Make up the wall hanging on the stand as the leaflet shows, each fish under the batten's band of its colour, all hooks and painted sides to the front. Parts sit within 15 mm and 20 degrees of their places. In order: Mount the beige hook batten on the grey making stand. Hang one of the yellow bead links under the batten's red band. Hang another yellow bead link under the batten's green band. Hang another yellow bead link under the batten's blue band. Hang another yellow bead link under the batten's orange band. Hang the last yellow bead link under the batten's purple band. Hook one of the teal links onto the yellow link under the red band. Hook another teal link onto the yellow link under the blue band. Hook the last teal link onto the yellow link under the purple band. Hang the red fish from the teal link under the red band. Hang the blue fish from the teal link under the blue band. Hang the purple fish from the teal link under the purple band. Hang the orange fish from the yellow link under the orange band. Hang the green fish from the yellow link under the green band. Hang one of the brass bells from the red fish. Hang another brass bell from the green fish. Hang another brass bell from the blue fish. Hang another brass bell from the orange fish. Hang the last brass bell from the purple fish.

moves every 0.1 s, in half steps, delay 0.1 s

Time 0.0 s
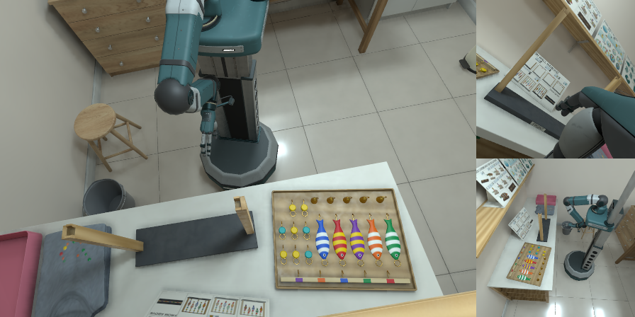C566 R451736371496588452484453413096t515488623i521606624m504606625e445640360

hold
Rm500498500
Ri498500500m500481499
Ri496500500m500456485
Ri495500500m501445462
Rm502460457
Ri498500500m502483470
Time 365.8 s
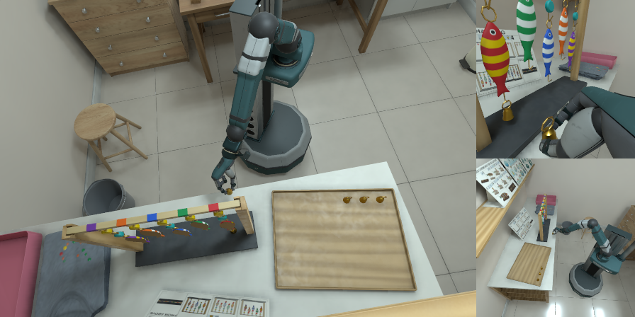C566 R465750326523579443410495457009t516529624i516561626m507545562e507652429

R429464429504500508500
R433466431502500506500
R445472433502500504500
R463480437502498504500
R481488448
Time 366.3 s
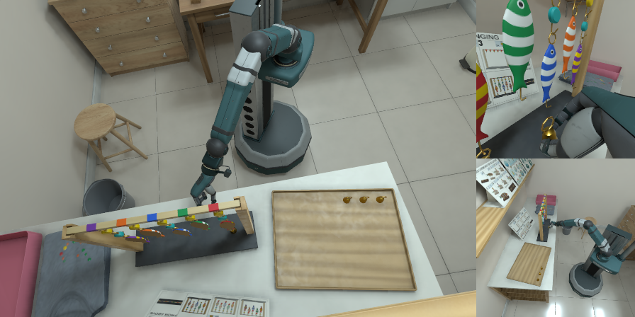C566 R449743309520582446411493456009t516529624i516561626m507545562e500662422

R493494460498498502500
R498496478498498502500
R500498492
hold
hold
R506500482496500500500
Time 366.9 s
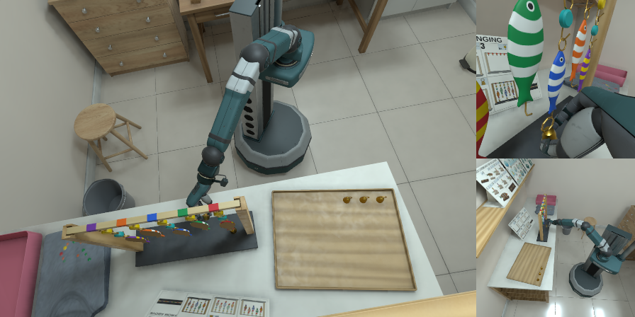C566 R447741300520582446412491454009t516529624i516561626m507545562e499670417

R511502464492500498500
R509504460
R505504470
R504504478498498500500
R502506482
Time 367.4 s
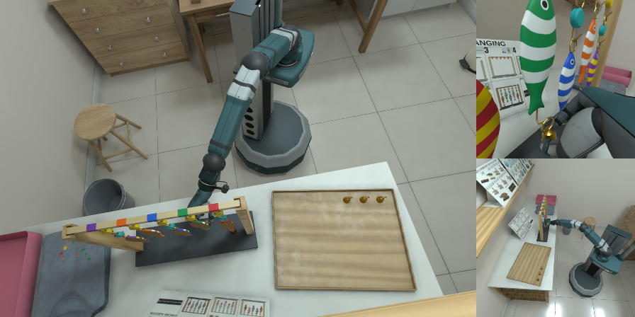C566 R448741294521580444412491454009t516529624i516561626m507545562e499676413

R500512486
R500514488
R500516492
R498514494
R498510498
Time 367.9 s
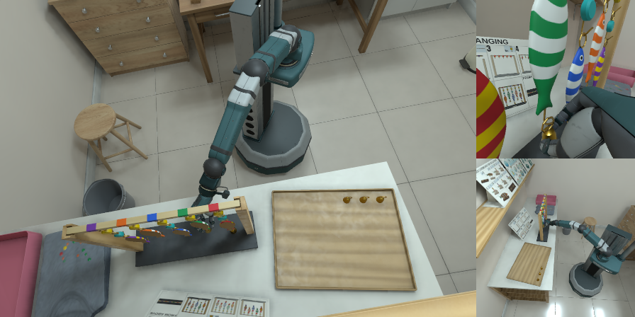C566 R448744289521579443412490453009t516529624i516561626m507545562e498682411

hold
hold
hold
Rt500504499i500496499
Rt499500500i500499500
Rt500498500i500502500
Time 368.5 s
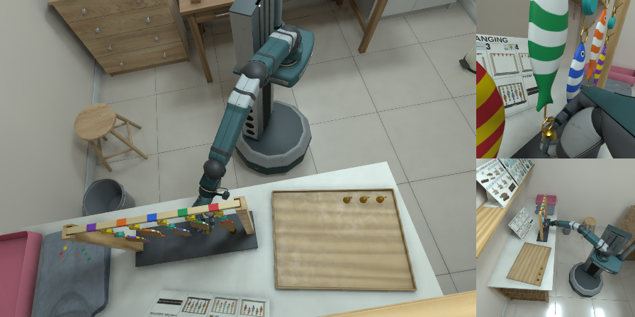C566 R448746289521579443412490454009t516529624i516561626m507545562e498683411

Rt500496500i500504500
Rt501491500i500511500m500500502
Rt500493500i500510500m500497504
Rt500497500m500498507
Ri500502500m499499508
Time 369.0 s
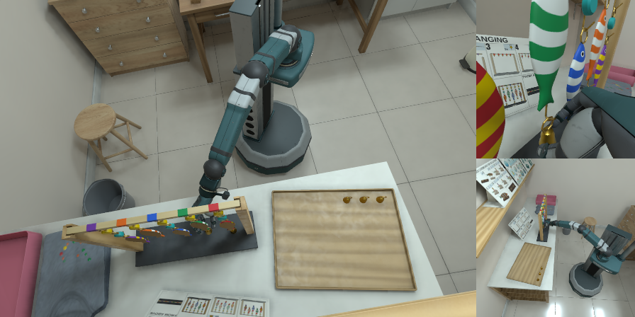C566 R448746289521579443412490454021t516521624i516571626m507544564e498683411

Rm499500506
Rm500501504
R500496502m500500502
R498488508
R494476518m500500501
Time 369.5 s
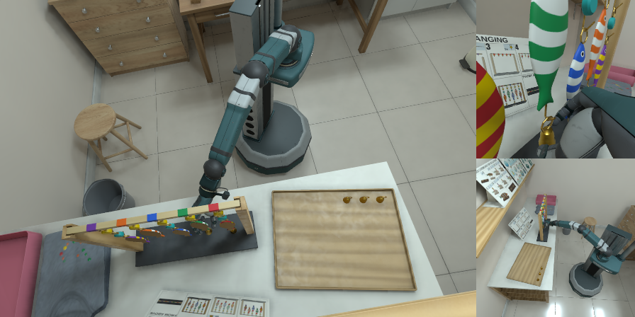C566 R448745289521579443412490454022t515521624i516573626m506543573e498683411

R490464526500502500500
R497456538500504500500
R511452554498504498500
R535466565496502496500
R561494563496500494500
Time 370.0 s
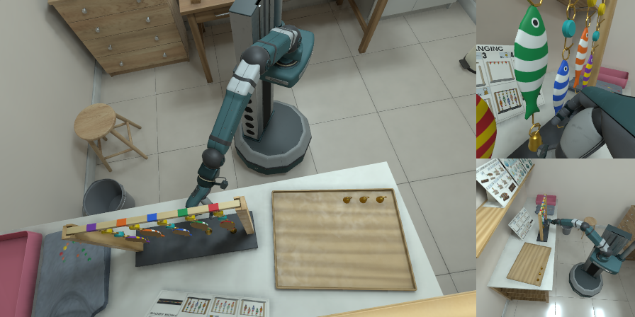C566 R448736298520579442411490456022t515521624i516573626m506543574e500669417

R579520555496498494500
R585532549494496492500
R585536551494496492500
R585538551494496492500
R583538551496496492500
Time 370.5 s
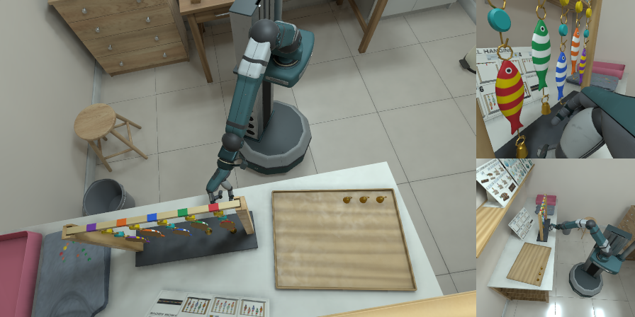C566 R465739311524575438411492456022t515521624i516573626m506543574e508654426

R581538553496496492500
R573534551496496492500
R561530545496498494500
R549524537496498494500
R540520529498498496500
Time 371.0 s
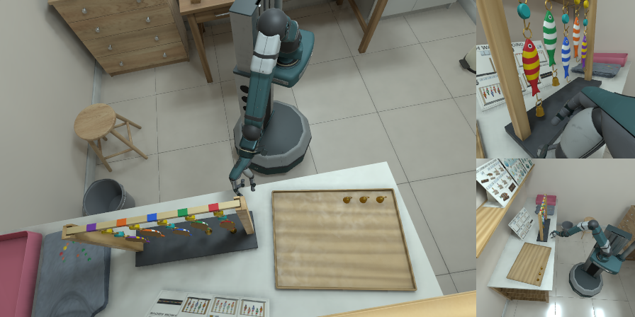C566 R487748325531569435412495453022t515521624i516573626m506543574e514649429

R526512518498498498500
R512506508
hold
hold
hold
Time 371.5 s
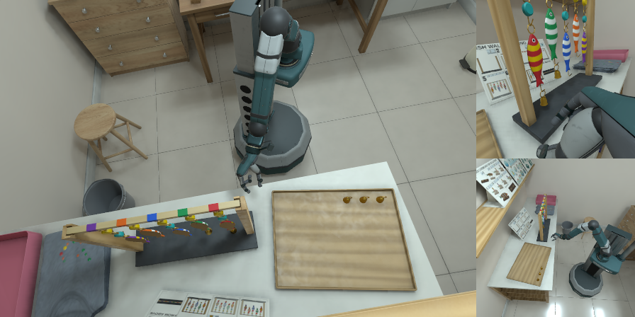C566 R492751330533567434412496453022t515521624i516573626m506543574e516648429

B502500504
B508500516
B516500533
R506500498 B524501549
B529502561
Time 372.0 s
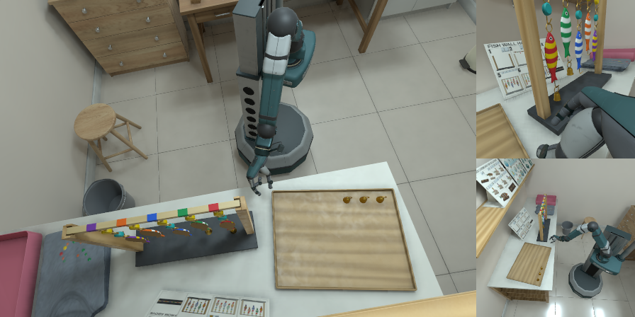C566 R507751326537568436415496447022t515521624i516573626m506543574e521648428

R502500500 B532502567
B533502567
R500500500500500500500 B532502564
B528502557
B522501544
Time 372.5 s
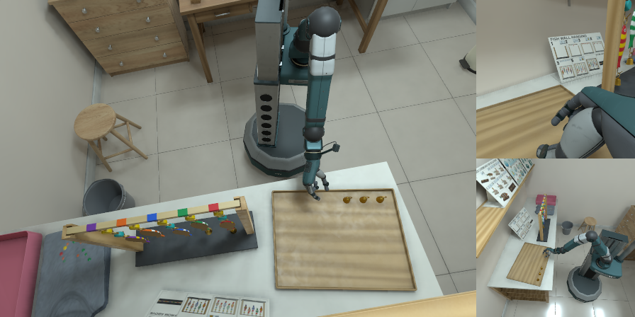C566 R562751323551568447431496428022t515521624i516573626m506543574e551648425

B514501528
R498498500
R496498500
hold
hold
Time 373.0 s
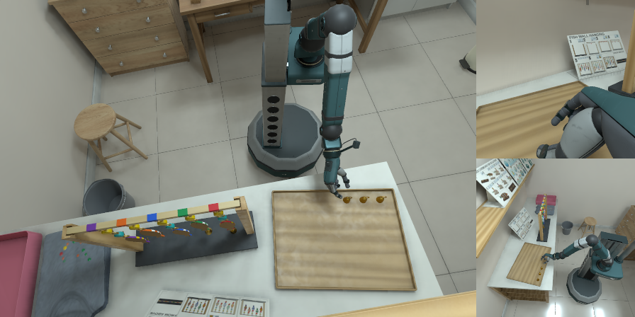C566 R577751324555568450435496424022t515521624i516573626m506543574e563648426

R502502502t500501500i500497500
R498512516498504494500t500503500i500495499
R498524528498506488500t500509499i500490498m500500498
R497528530496506488500t499501500i499500500m500500501
R500528524498506490500m500500501
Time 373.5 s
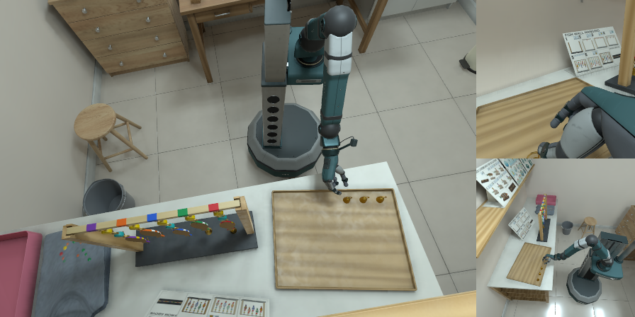C566 R577754327556565448433498425016t516525624i516567625m506543574e563649425

R500518514
R500506504t500498500
hold
hold
R512510488500498500500
R526520476498496500500
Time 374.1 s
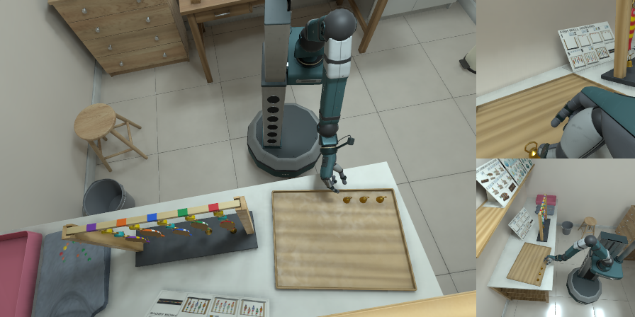C566 R577757330558562446432500427019t515523624i515570626m506543574e563650423

R537532469498494500500
R539540469500494500500
R530544477500494500500
R520542486
R508536494
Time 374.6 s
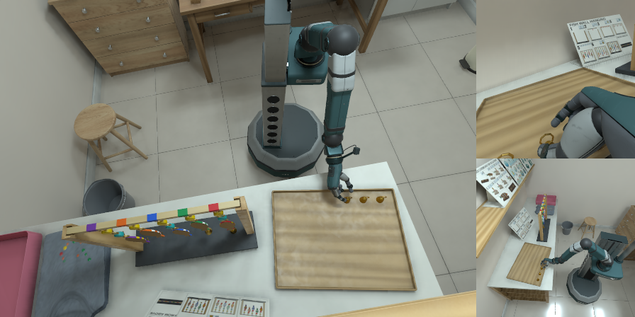C566 R585766323560562449435500424019t515523624i515570626m506543574e566659416

R502528498
R500520498
R500516500
hold
hold
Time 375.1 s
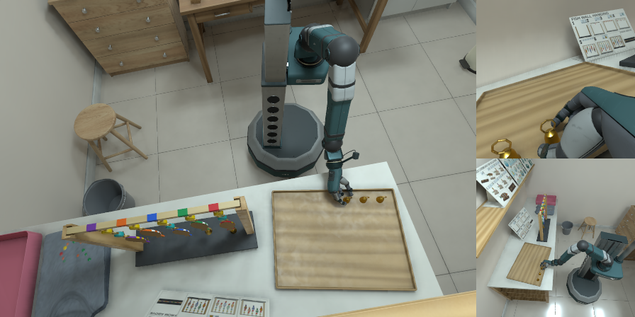C566 R587773322560561449436500423019t515523624i515570626m506543574e567665411

hold
Rt500505500i500494500
hold
Rt500505500i500493500
R500500500t500504500i501493500
Rt500504500i501494500
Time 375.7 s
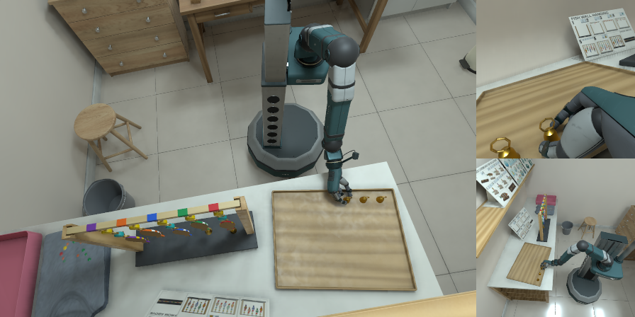C566 R586773322560561449436500423012t515527624i515565626m506543574e567665411

Rt500504500i501493500
Rt500502499i500496498m500500499
Rt501506498i501492497m500500497
Rt501509497i502491496
Rt501510497m500500497
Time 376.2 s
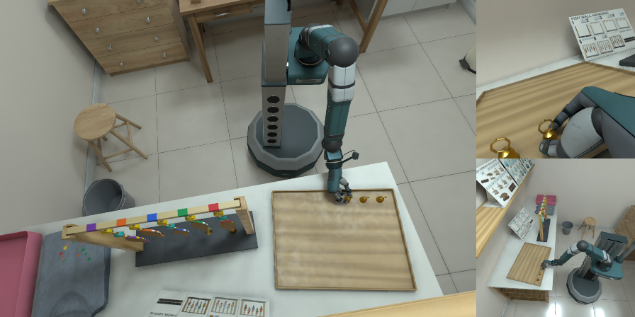C566 R586773322560561449436500423008t515529624i516560625m506543573e567665411

Ri501491497m500500497
Rt501510497m500500497
Rt501510498i501490497m500500497
Rm500500497
Rm500500497
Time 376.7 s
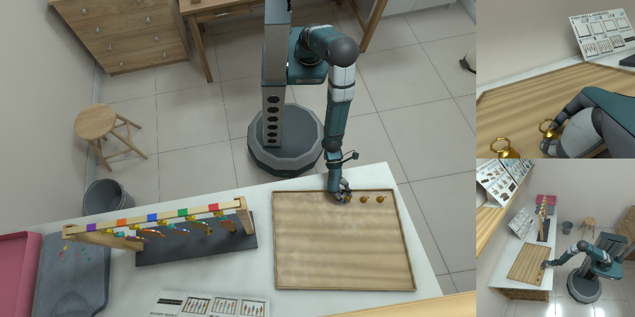C566 R586773322560561449436500423007t515530624i516560625m507544569e567665411

R500494500t501509498m500500497
R500486500
R500474500i501491498m500500497
R500458500t500508498i501492498m500501498
R496444490500500502500
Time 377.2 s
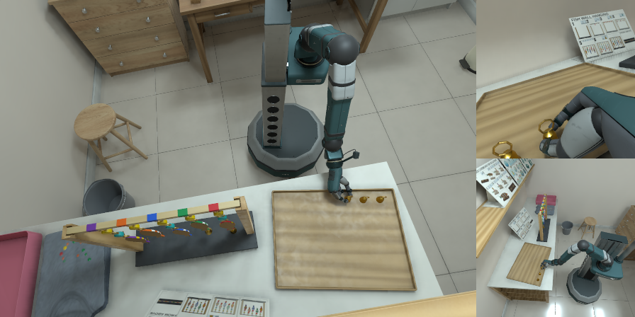C566 R586771322560561449436500423007t515530624i516559626m507544564e567663413

R486436474500500504500t501508498m500501499
R481438460500500506500
R479446458500502506500
R479458462500502506500
R483468470
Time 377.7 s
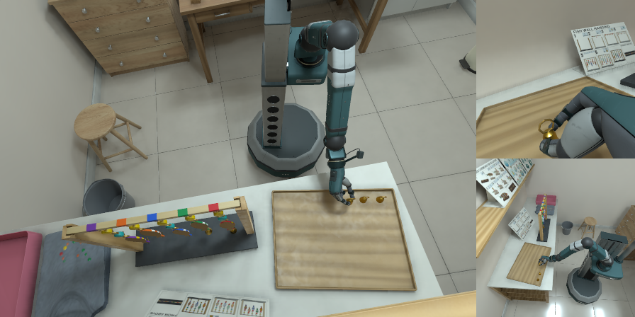C566 R583756315558564449435498424008t515530624i516560626m507545563e565655419

R488480480
R494490492500500502500
hold
hold
hold
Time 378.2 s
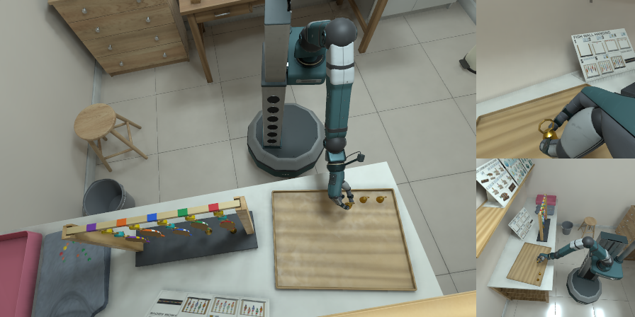C566 R580751311556565449435496424008t515530624i516560626m507545563e564654419

B498500500
B493500500
B486500501
B478500505
B470500508
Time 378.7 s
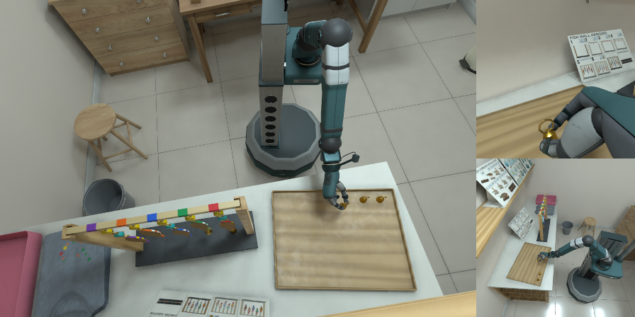C566 R574751311555565448434496425008t515530624i516560626m507545563e560654419

B463499510
B457499511
B451499510
B446498509
B441498509
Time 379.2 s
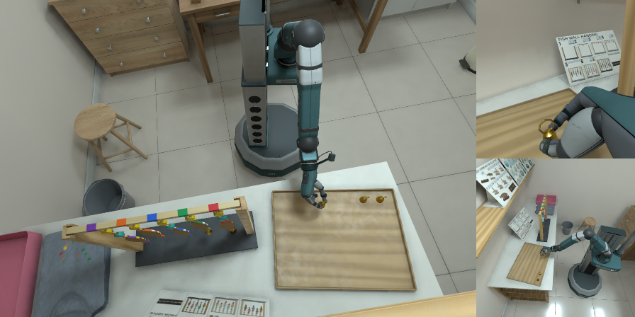C566 R556751312556565448435496425008t515530624i516560626m507545563e540654421

B436498507
B432498505
B430498505
B428498503
B427498502
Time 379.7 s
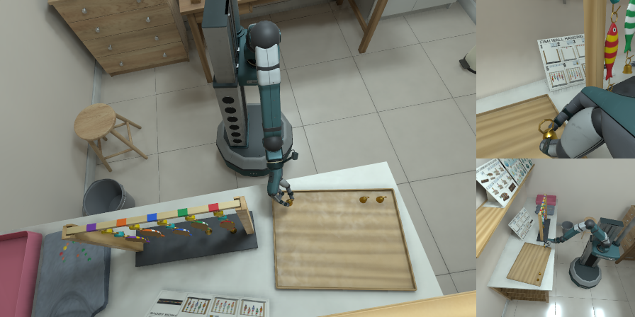C566 R525751315557565450436496423008t515530624i516560626m507545563e507654423

B426498501
B426499500
B428499500
B432499501
B435499501
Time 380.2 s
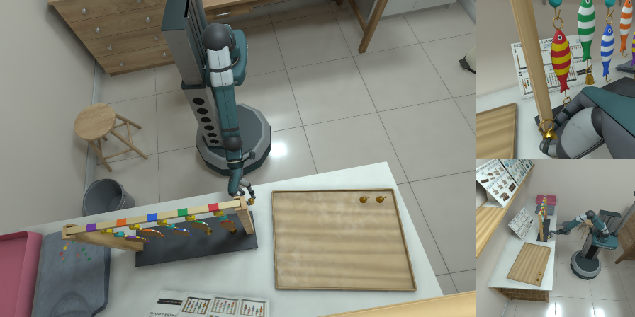C566 R485751317558565450437496422008t515530624i516560626m507545563e469654424

B438499500
B442499500
B447499500
B453499500
B460499500
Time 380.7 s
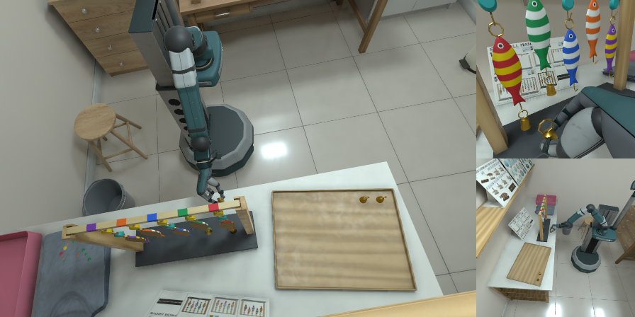C566 R455751318558565451438496422008t515530624i516560626m507545563e438654425

B467499499
B474499498
B481500498
B489500498
hold
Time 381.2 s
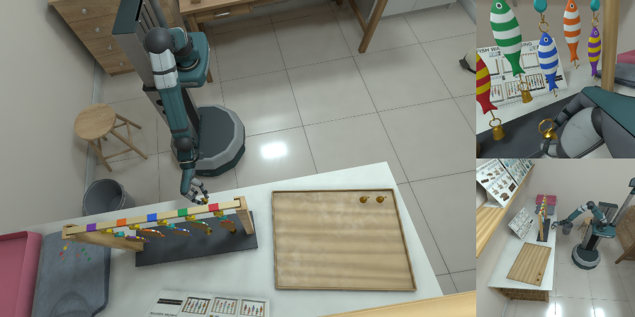C566 R441751318558565451438496422008t515530624i516560626m507545563e421654425

hold
hold
hold
hold
hold
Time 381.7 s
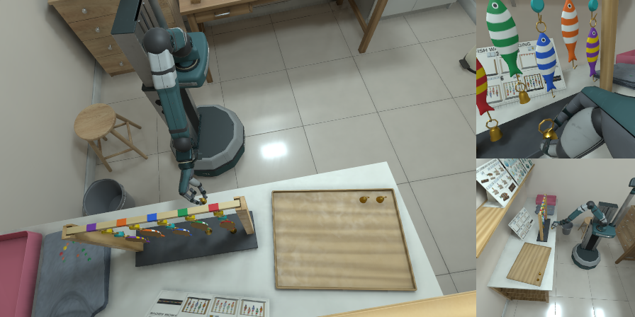C566 R440751318558565451438496422008t515530624i516560626m507545563e420654425

hold
hold
R488504484500502502500
R473510466502502504500
R459516447504504508500
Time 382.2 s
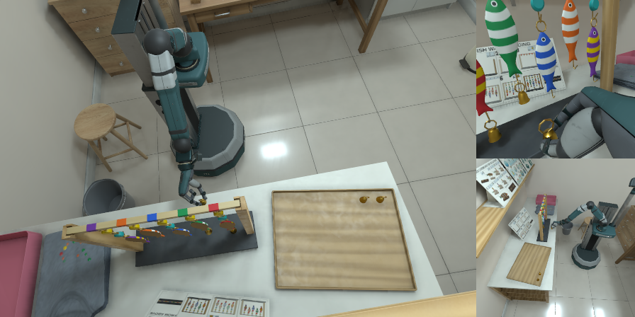C566 R439752316557566451438496422008t515530624i516560626m507545563e420655425

R449520439504504508500
R449518439502504508500
R455516443502504506500
R471508452502502504500
R485504462
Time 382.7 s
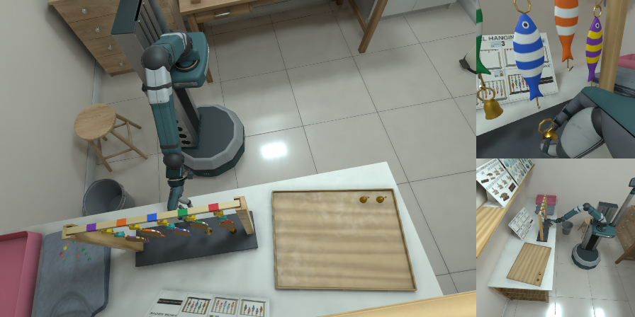C566 R427757301551571451435495424008t515530624i516560626m507545563e416665417

R492500478
hold
hold
hold
R500500500
hold
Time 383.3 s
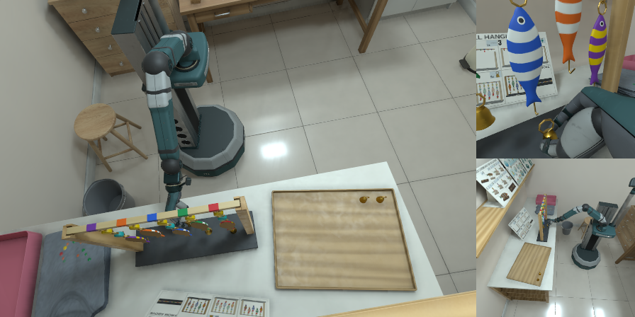C566 R426757297551571451435494424008t515530624i516560626m507545563e415668415

R502502492498500500500
R504504474494500500500
R507506462492500500500
R507504462
R505502470498500500500
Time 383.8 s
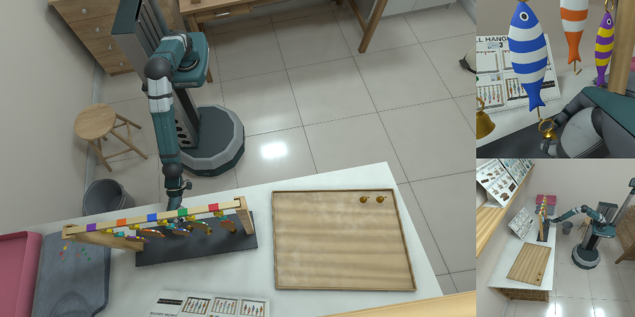C566 R427758291551569449436491424008t515530624i516560626m507545563e415672412

R502502478
R502504484
R500508488
R500510490
R500510490
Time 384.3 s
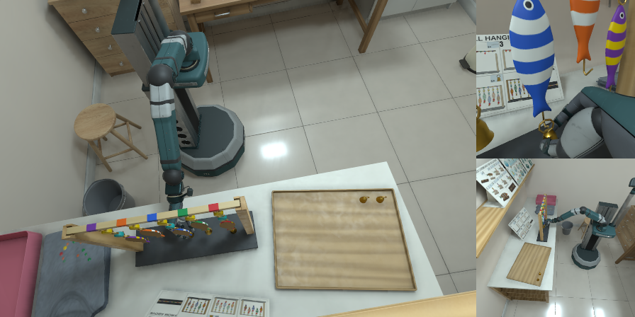C566 R428759286551569449436491424008t515530624i516560626m507545563e416678409

R500514492
R498514494
R498510496
hold
R500502500
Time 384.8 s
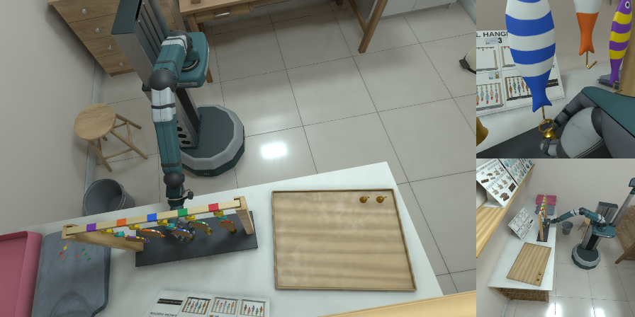C566 R427762284551569449436491424008t515530624i516560626m507545563e416682408

hold
hold
hold
Rt501504499i501496499
Rt499500500i500499500
Rt500498500i500502500
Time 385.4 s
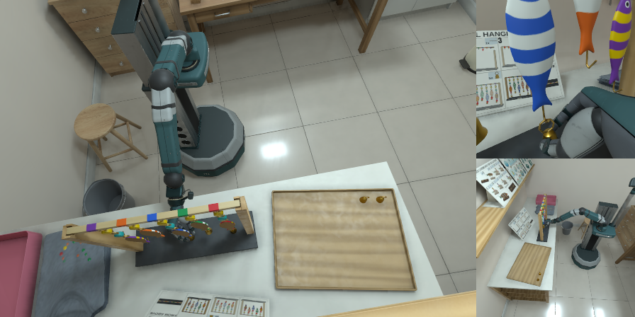C566 R427762284551569449436491424008t516530624i516560626m507545563e415682408

Rt500496500i499504500
Rt500490500i499513499m500500502
Rt500490500m500497504
Rt500496500i500508500m500500505
Rt500501500m500500506
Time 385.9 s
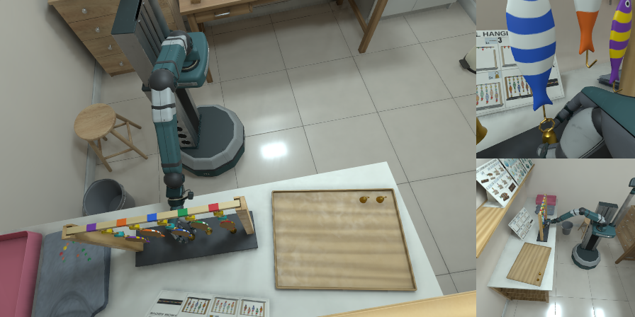C566 R427762284551569449436491424022t515521624i515571625m507544565e415682408

R496494504i501500500m499500506
R492488508i500499500m499500505
R482476518500502500500m500500504
R472464528500504500500m500500502
R461456543500506500500
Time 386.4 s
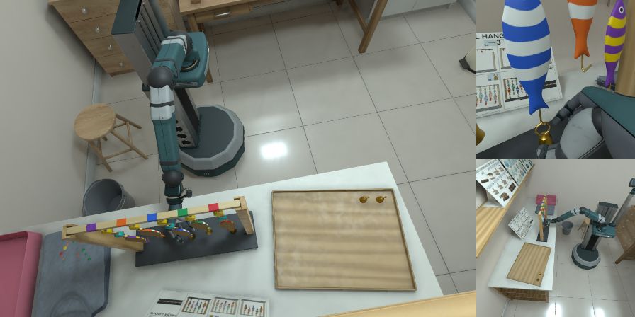C566 R425760286550569448435491425022t516521624i515573626m506544573e415679409

R453456563500508498500
R449468583500510496500
R450488595500512494500
R456508601502512492500
R460518605500512492500
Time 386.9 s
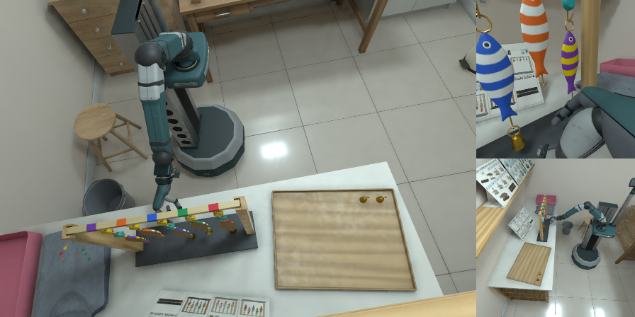C566 R414751304548567444429492430022t516521624i515573626m506543574e410661420

R464522605500512492500
R468522605500512492500
R474522600500510492500
R479520588500510494500
R483516570500508494500
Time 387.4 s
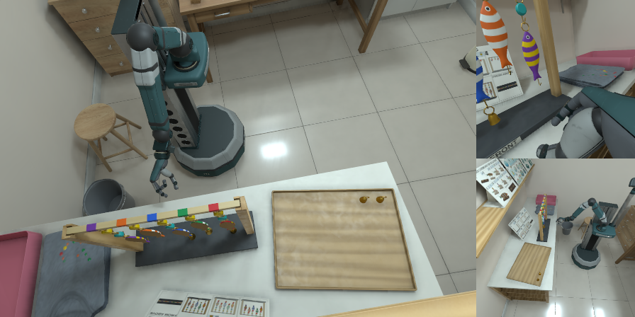C566 R405756332547563438422497438022t516521624i515573626m506543574e407651429

R487512554500506496500
R493508536
R498504516
R500502504
hold
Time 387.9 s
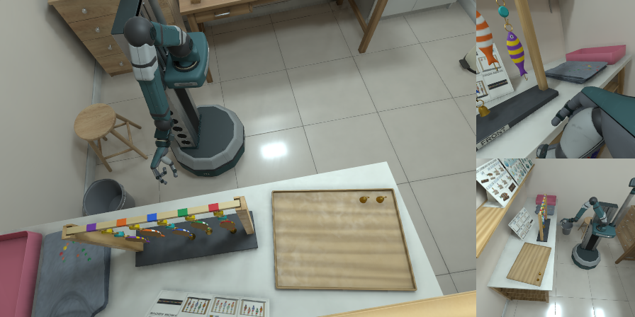C566 R402758344546562436419499442022t516521624i515573626m506543574e406648432

hold
B501500500
B505500499
B511500499
B517500499
B523500499
